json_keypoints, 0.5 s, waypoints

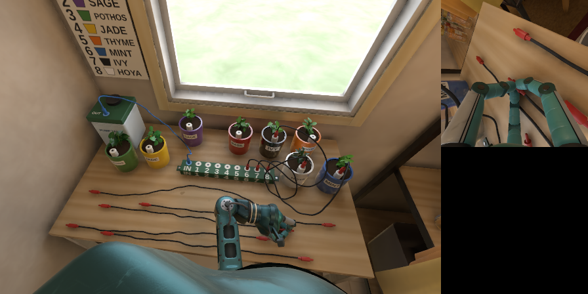R 408 35 20, 39 -56 -73, -43 59 -69, 3, tips 0 -6 146, 9 5 150, -11 6 150. Base. Head 41 52. Camera 86 50 764, 47 41 -78, 66 -75 0
{"arm": {"points": [360.8, 102.4, 107.0, 412.9, 28.2, 27.5, 403.1, 41.7, 11.8], "thumb": [0.0, -6.0, 146.5], "index": [8.9, 5.1, 150.3], "middle": [-11.2, 6.5, 149.7]}, "base": [0.0, 0.0, 0.000], "head": [0.721, 0.900]}

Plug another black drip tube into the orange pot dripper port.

{"arm": {"points": [318.9, 124.7, 241.7, 372.6, 42.3, 169.7, 344.4, 58.8, 142.4], "thumb": [0.0, -5.8, 146.0], "index": [-24.2, -14.1, 119.8], "middle": [21.2, -12.5, 121.2]}}
